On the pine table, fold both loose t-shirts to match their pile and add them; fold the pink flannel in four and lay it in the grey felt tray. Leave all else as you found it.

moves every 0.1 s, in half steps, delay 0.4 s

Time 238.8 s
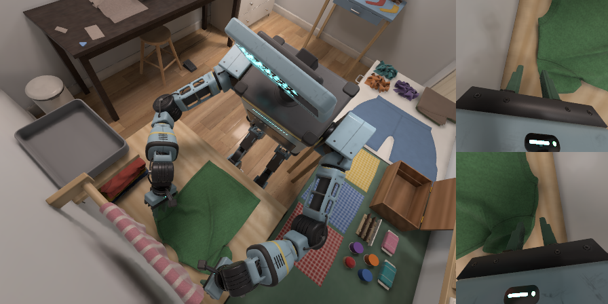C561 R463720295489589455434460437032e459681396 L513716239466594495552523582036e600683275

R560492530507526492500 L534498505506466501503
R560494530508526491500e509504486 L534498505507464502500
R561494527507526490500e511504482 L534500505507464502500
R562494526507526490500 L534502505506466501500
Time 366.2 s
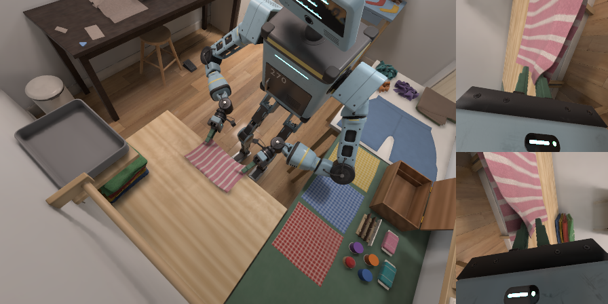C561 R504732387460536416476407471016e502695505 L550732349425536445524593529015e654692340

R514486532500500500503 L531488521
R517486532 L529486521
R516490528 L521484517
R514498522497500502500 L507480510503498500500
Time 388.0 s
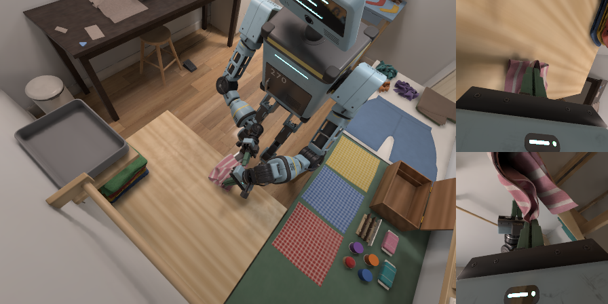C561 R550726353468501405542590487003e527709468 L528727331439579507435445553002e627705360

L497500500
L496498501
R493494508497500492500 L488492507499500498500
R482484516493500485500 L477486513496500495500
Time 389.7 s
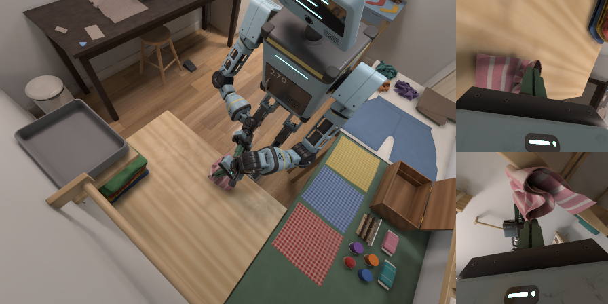C561 R539721362463500407565571474003e520708479 L516723340444583502432453556002e615703363

R494494509493500485500 L492492506495502496500
R487486515488500474500 L486486511491504492500
R480484520484502469500 L482482513490506490500
R480484520483502468500e490496520 L482484513490506490500
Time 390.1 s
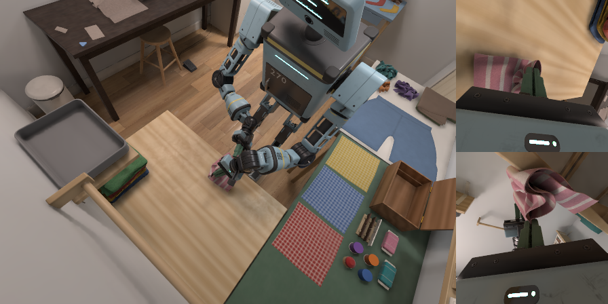C561 R538721363463500407566571474003e520709479 L516723340445583502432453556002e615702363

R480484520483502468500 L482484513490504490500
R479484519483502468500 L482486513489504488500
R479488519483502468500 L482488513490506490500
R477490520484502469500 L484490515493506490500
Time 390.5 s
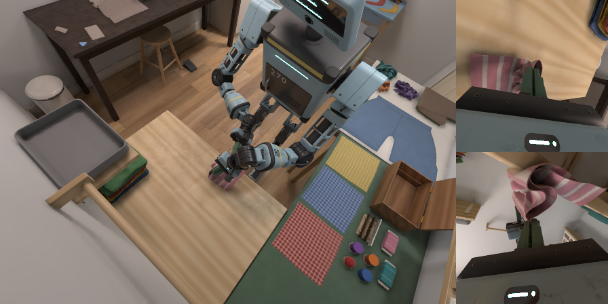C561 R535719365462499408577555468003e519708484 L513721342450586499431461561002e610699362

R477492520484502469500 L484494515493504490500
R477496520483502468500 L481494515491504492500
R477498520481502469500 L479498519492506493500
R477502523483502471500 L479502519492508493500
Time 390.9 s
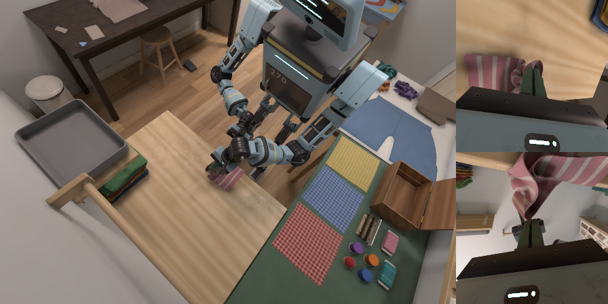C561 R531715369460497408587531461003e517708488 L509718345456590494431470566002e603696361

R474504522483502471500 L477506520494508495500
R474508522484500469500 L477506520494506495500
R473508523484500469500e489492521 L476506521495506496500
R473508523481502469500e490492520 L476506521495506496500
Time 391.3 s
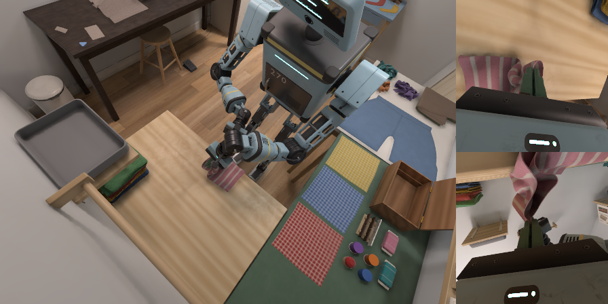C561 R526715374458495409590505458003e517707494 L505717348461592491432478570002e598692363

R474510522483502471500 L476508521495506496500
R476510521484500472500 L476508521495506496500
R477510520485500474500 L479508519495506496500
R479506516489502478500 L481504515495506496500
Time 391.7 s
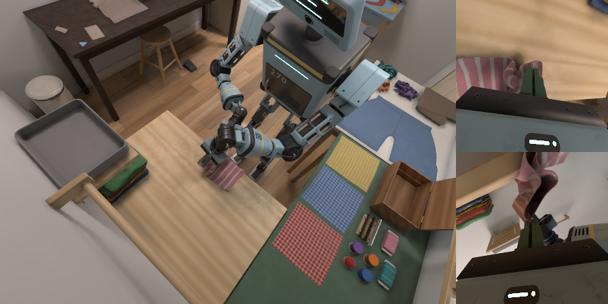C561 R520716378456494410588479458003e515706499 L500719352464593489435484574002e593689365

R489504508493502488500
L497500502
R500500500
hold
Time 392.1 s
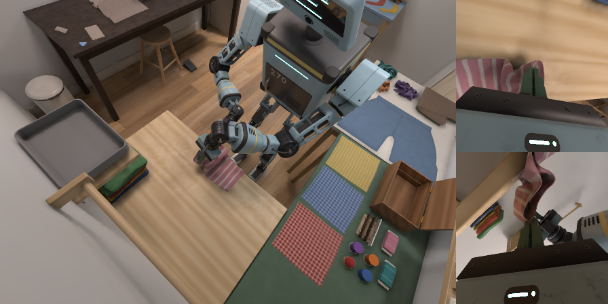C561 R515718383454493411582457461003e514704503 L495720356467593487438489577002e588686368

hold
hold
hold
R513494490507498510500 L511498492503498500500
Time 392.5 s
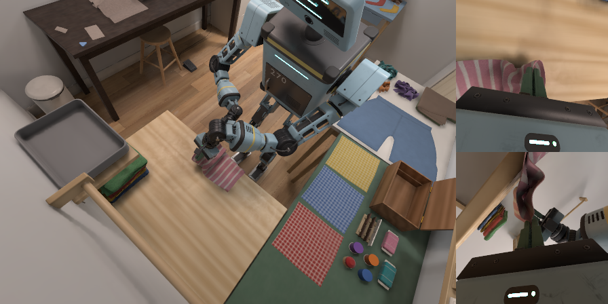C561 R514718383453493412580453462003e515704503 L494720357467593486438490578002e587686368

R523488480513498520500 L521494481505494504500
R531486474516500528500 L526492475506494505500
R532488473517500529500 L527494477506494505500
R529492475517500529500 L526496478508494507500
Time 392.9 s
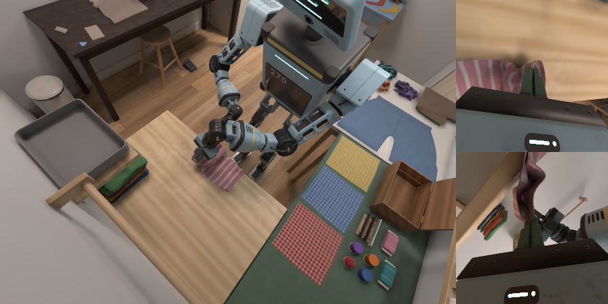C561 R514718383454493412580454461003e515704502 L494720357467593486438489578002e588686367

R527496477516498531500 L524500479508492507500
R526498478517498532500 L521500479508492507500e528514484
R526498478517496532500 L521500481508492507500
R524500479516496531500 L521500481509492508500
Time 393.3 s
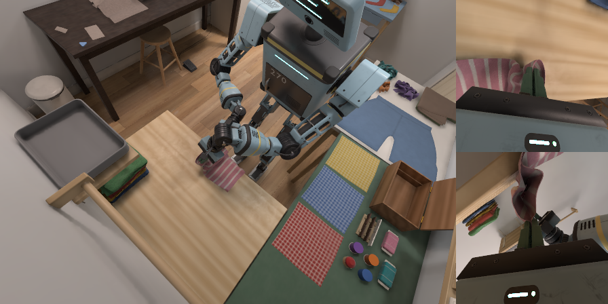C561 R520715378455495411588477458003e517707497 L500719352464593489435483574002e594691364

R525500481516496531500e498500474 L523502480509492508500
R527500479517498529500e498500474 L523504480509494508500
R526502478516498531500 L521504479509494508500
R527508479516498531500 L520508480510494510500
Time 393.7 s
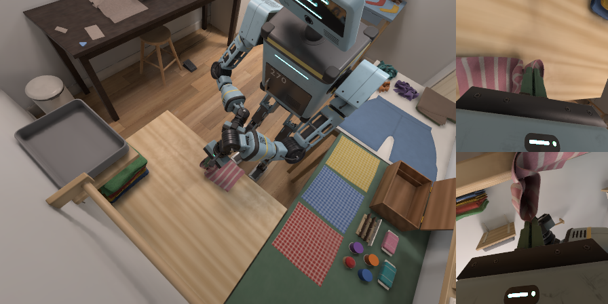C561 R526715373458495409591503458003e518708492 L505719348459591493432475569002e600694362

R527510479517496532500 L521510479508492511500
R529514478517496529500 L523512480508492511500
R527516479516498531500 L521514481507494510500
R527516479516498531500 L518514481507496510500
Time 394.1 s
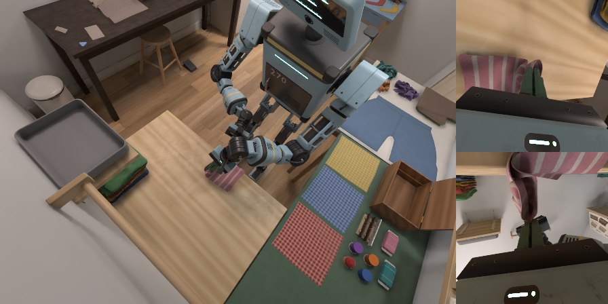C561 R531716369460497408588529461003e518708486 L510719344454589497431466564002e607698361

R525516481516496531500 L518516481507496510500
R525518481514496532500 L518516481507496510500
R525520483513496533500 L517516482507498510500
R523520485513496533500 L518516484506500508500
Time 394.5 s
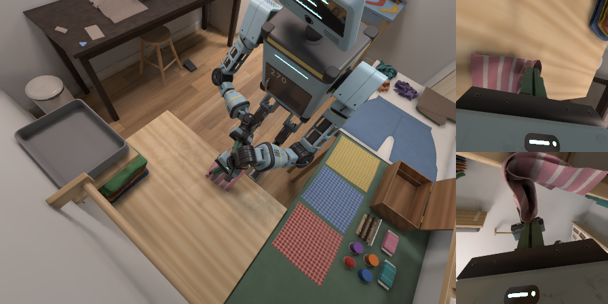C561 R537719364462499407579553468003e520709481 L515722340447585500431457559002e614701361

R523522485513496533500 L515516483506500508500
R523522485513496533500 L513518485506500508500
R522522486511496532500 L513518485506498508500
R522522489511496532500e505498476 L515516486506498508500
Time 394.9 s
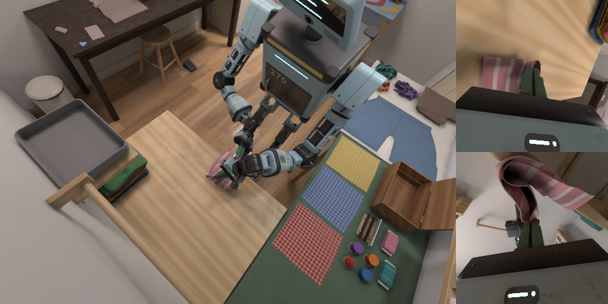C561 R542723360465500406564573476003e522709476 L519725337442581504433450555002e620704362

R520522490511496532500 L512516486506498508500
R518520491512498529500 L510514487506500508500
R515518493509498526500 L507512490503500508500
R510512497507498515500
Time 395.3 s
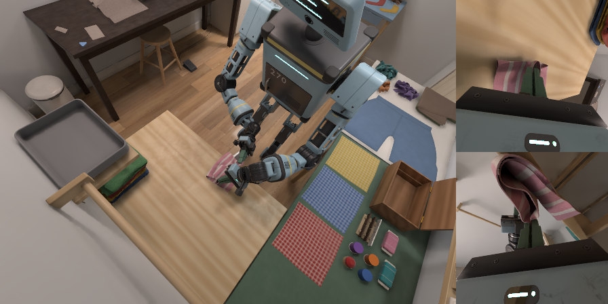C561 R546727356466500406544588484003e524709471 L523729334438578508436444552002e625705362

L499502498
hold
hold
hold
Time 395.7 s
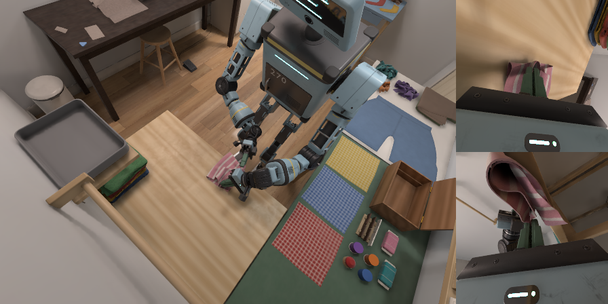C561 R549731354467500405525596491003e526709468 L525732332434574511439439551002e628706362

R507502500500498500500 L498500497501500502500
R510504497500498503500 L501502494504500505500
R512506496501498504500 L503504490505498506500
R514508495502498503500 L504504489505498506500
R515506496502498503500 L503502490504500505500
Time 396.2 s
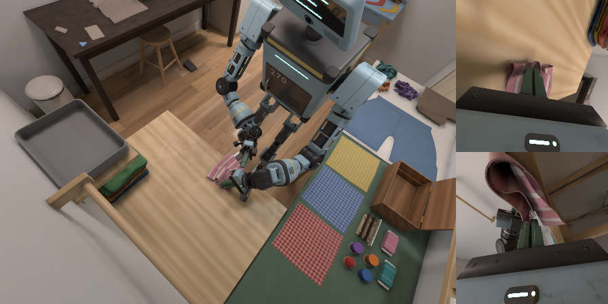C561 R550731354468500405524597492003e526709467 L526732332434574511440438550002e628706362

R513506498 L502502493504500505500
R510504500501498502500
hold
hold
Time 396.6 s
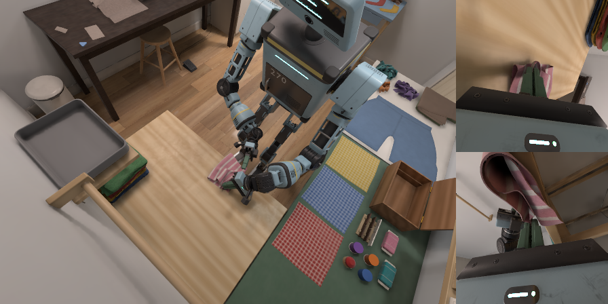C561 R551733352468500405520598493003e528709465 L527732330431571514442434548002e630707362

hold
hold
hold
hold
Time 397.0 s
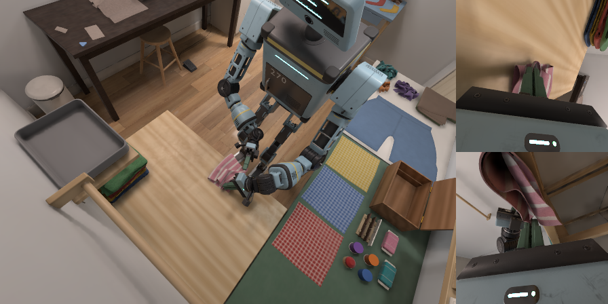C561 R552733352468500405519598494003e529709465 L528733330430570515443433547002e630707362

L496500498498498501510
L498498497498498501507
R500500503499500498500 L500496497500500500505
hold
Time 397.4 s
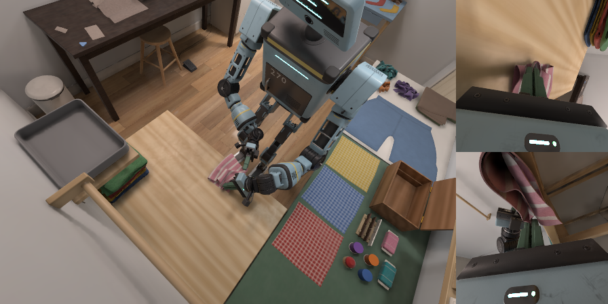C561 R552733352468500405519598494003e529709465 L528733330430570515443433547002e630707362

L502496499
L502498499
hold
L503498498
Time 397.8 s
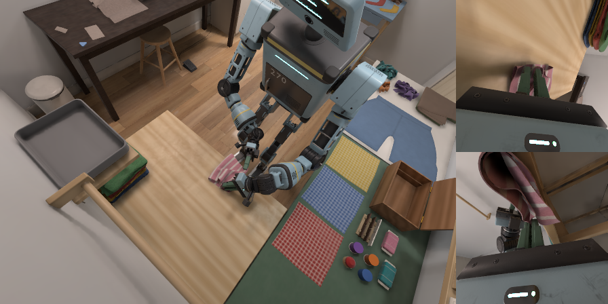C561 R553733352469500405520598494003e529709465 L527732329430570514443433547015e630707362

L508496494
L512496489
L516494485
L519492483
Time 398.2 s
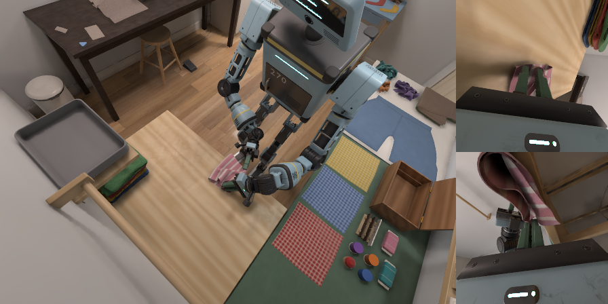C561 R553733352468500405520598493003e529709465 L528731329430570514443433547015e631707362

L522488483
L524484479498500497500
L526478475494500492500
L529470473488500487500
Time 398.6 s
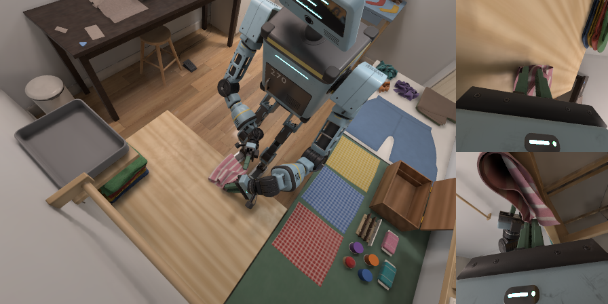C561 R553733352468500405520598493003e528709465 L531730326430570514443433547015e633706360

L531464471485500484500
L533462470484500479500
L530460470484500479500
L525468476487500482500
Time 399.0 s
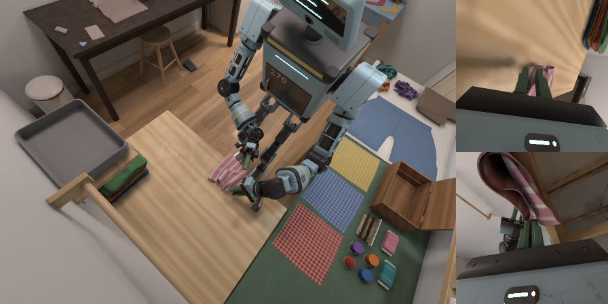C561 R553733352468500405520598493003e528709465 L537725321434574510439439551015e636704356

L518476481489500488500
L510486490494500492500
L504496495498500497500
L500502500
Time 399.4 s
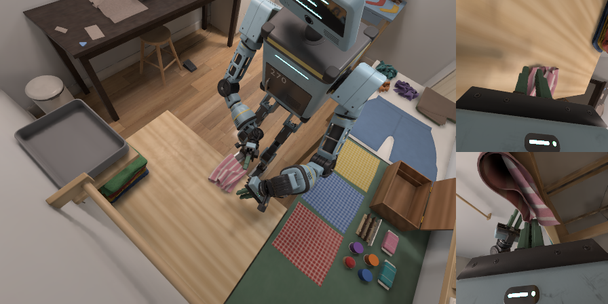C561 R552733352468500405520598493003e528709465 L544718315445583501431454556015e637700349

hold
hold
hold
hold
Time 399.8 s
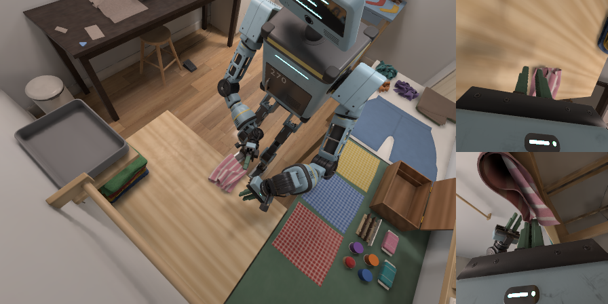C561 R553733352468500405520598493003e528709465 L545716313448585498430458558015e637699347

L487504510499500498504
L475510519499500498508
L465516529498502497500
L458518534496502495505
L459518532496500495500
L463518531498500497500
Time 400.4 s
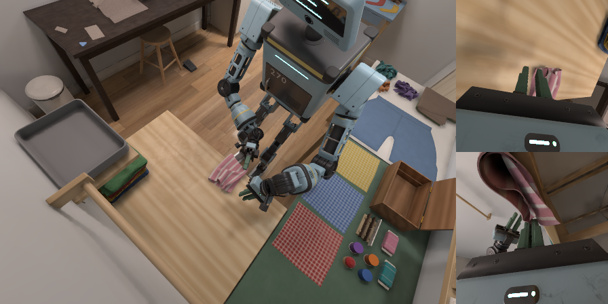C561 R553733352468500405520598493003e529709465 L543717315448585498430459558023e635699348

L471520525498500497500
L477522520498500497500
L479524519496500498500
L482524516496500498500
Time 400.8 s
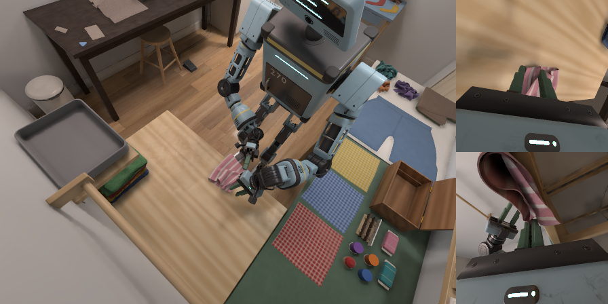C561 R552733352468500405520598493003e529709465 L535721321451587497429462559028e628700351

L487520515
L490514510499500498500
L494508505
L498504501
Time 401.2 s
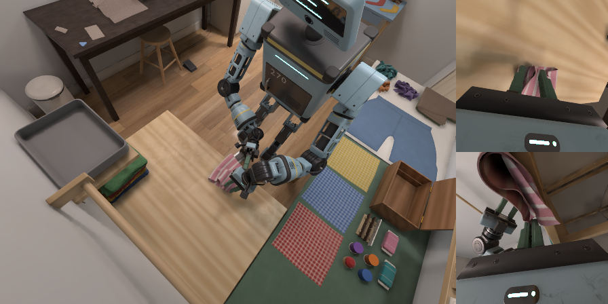C561 R553733352468500405520598493003e529709465 L530725326453588495428465560028e624701354

hold
hold
L498506501
L494514502500500500497
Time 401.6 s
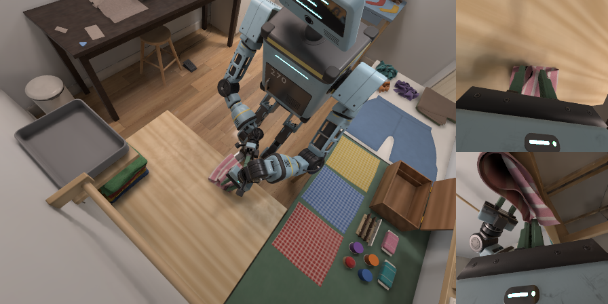C561 R553733352468500405520598493003e529709465 L528728327453588494428466560028e623701355

L494518502
L495516504
hold
hold
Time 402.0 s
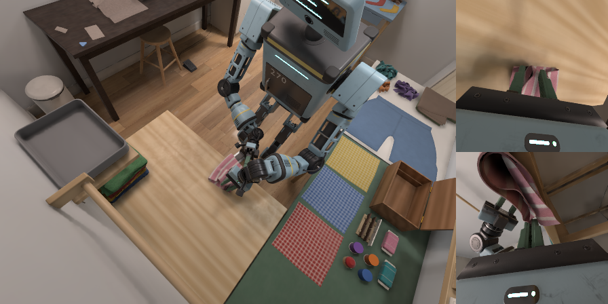C561 R553733352468500405520598493003e528709465 L528729327453588494428466560028e623701355

hold
L500500500500500500491
hold
hold
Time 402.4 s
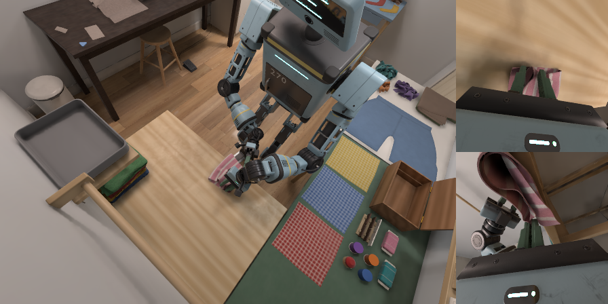C561 R553733352468500405520598493003e528709465 L527732328453588494428466560025e623701356

hold
L500500500500500500493
hold
hold
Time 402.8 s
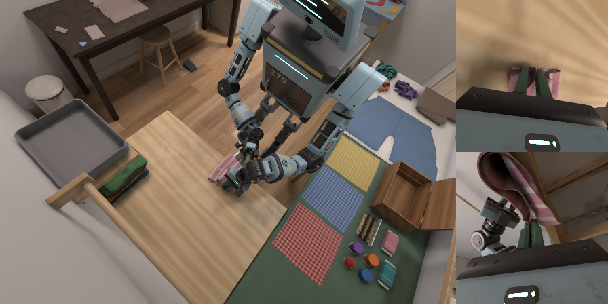C561 R553733352468500405520598493003e528709465 L527732328453588494428466560016e623701356

hold
L500500500500500500495
hold
hold
hold
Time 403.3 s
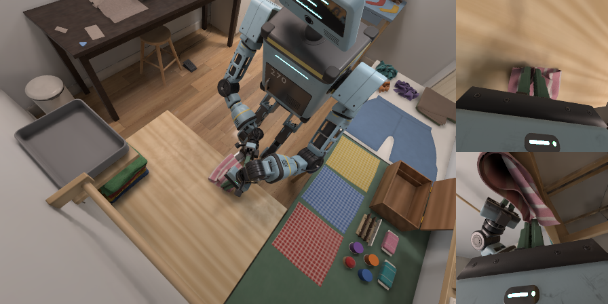C561 R553733352468500405520598493003e528709465 L527732328453588494428466560009e623701356

hold
L500500500500500500490
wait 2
L502500496504500505500
R502500499 L505498494510500510500
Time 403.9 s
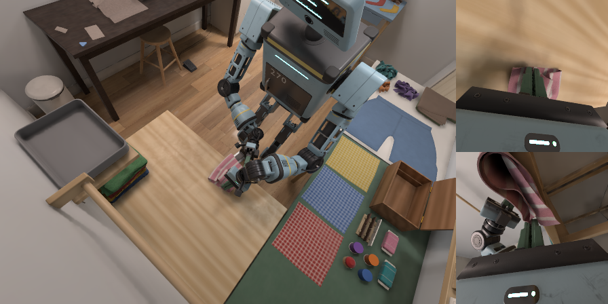C561 R553733352468500405520598493003e528709465 L527732328453588494428466560003e623701356

L510498490514498515500
R502502499 L509496488515498519500
R502502499 L510496490515500519500
L510498490516500518500
R502500499 L510500490516500518500
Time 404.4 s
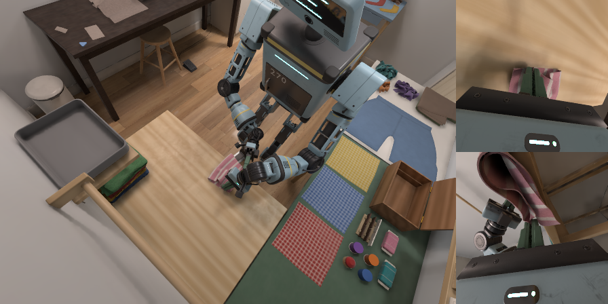C561 R553733352468500405520598493003e529709465 L527731327449586498430460558003e626702356

L510502490515500519500
R502500499 L510502490515500519500
R502500499 L511502492516500518500
L510502493512500516500
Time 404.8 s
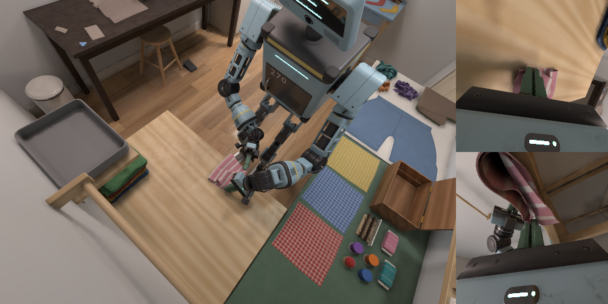C561 R553733352468500405520598493003e529709465 L529731325438578507436444553003e631704357

L508502494508500511500
L504502495505498506500
hold
hold
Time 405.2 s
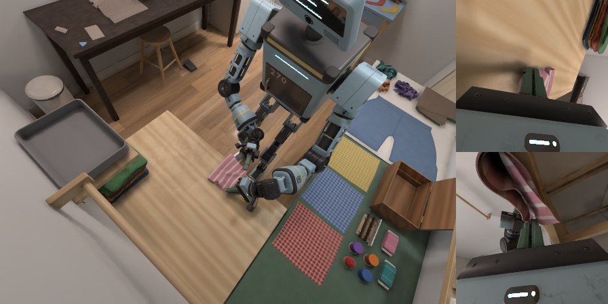C561 R553733352468500405520598493003e529709465 L532731323428567516445430546003e634705358

hold
hold
R500496500500500500510 L498496504500502500510
R500492500500500500519 L496494505500502500513
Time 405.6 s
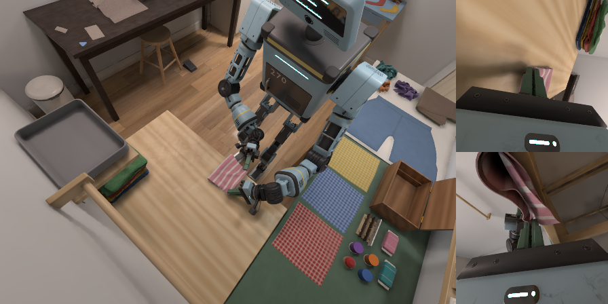C561 R553733352468500405520598493003e529709465 L532731322425564517447427543003e635706359

R497490500 L495494504
R497490500 L497496502
hold
hold
R502500506 L503500498
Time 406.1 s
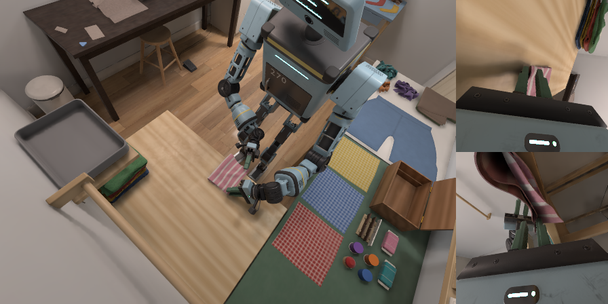C561 R553732352468500405520598493022e529709465 L532730323425564518448427544016e635706359

R504502512 L508498494
R507502520 L513494488
R508502524 L518492484
R509504528 L521490481
